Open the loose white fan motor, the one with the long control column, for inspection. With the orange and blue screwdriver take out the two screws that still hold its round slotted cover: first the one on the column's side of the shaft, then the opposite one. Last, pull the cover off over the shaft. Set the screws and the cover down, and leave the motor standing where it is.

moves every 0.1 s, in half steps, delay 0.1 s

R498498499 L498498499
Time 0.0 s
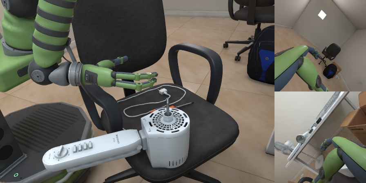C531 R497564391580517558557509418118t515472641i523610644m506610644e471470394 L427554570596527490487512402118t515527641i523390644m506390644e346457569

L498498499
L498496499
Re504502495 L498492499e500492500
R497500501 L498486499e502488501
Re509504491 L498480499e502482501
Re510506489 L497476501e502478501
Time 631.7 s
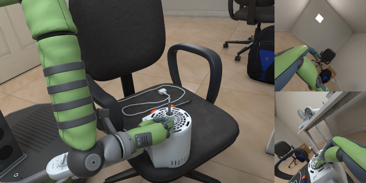C531 R509599375526537589597488477000t515531646i515553643m506533581e450505375 L427491569596527490487512402118t515527641i523390644m506390644e346395570

hold
hold
R499498502500500504500
R499496502502500510500t496493499
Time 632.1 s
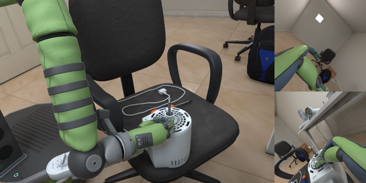C531 R509599375525537589597488477000t516530646i516553644m506533581e449506376 L427491569596527490487512402118t515527641i523390644m506390644e346395570

R499496502502500510500i499501500m500501501
hold
Rt496493499
Rt497494499i499502501m500501502
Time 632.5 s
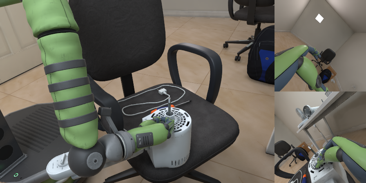C531 R509598375524537590597493477000t515530646i515553644m506533581e451504375 L427491569596527490487512402118t515527641i523390644m506390644e346395570

hold
Rt497494498
Rt500503498i500495500m500501501
Rt500505499
Rt500505499i500494500
Rt499501499i500498499m500499500
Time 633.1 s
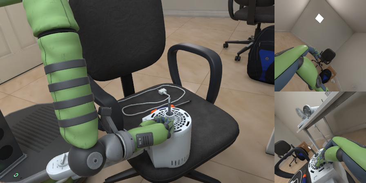C531 R509598375524537590597493477000t516533646i515551644m506534581e451503375 L427491569596527490487512402118t515527641i523390644m506390644e346395570

Rt499504499i501496498m500500498
Rt499504500i501495498m501500496
Rm501500496
Rm501500496
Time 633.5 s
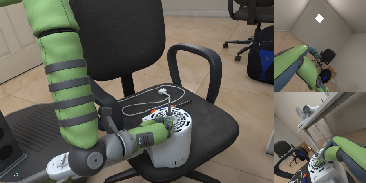C531 R509599375524537590597493477000t516537646i515549644m506534580e451503375 L427491570596527490487512402118t515527641i523390644m506390644e346395570

Rm500500496
Rm500500496
Rm500500496
Rm500500496
hold
Rt499503499i500496498
R497496501i500497498m500500497
R497480501t499500500i500500499m500500499
R497464501t499493500i500504500m500499502
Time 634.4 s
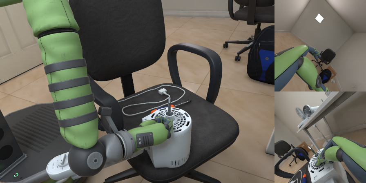C531 R509598375524537590597493477000t517537645i515548644m506534577e451503375 L427491569596527490487512402118t515527641i523390644m506390644e346395570

R500454500t499489500i500507500m500500503
R500456500i500507500m500500503
R500468500t498492500m500500502
hold
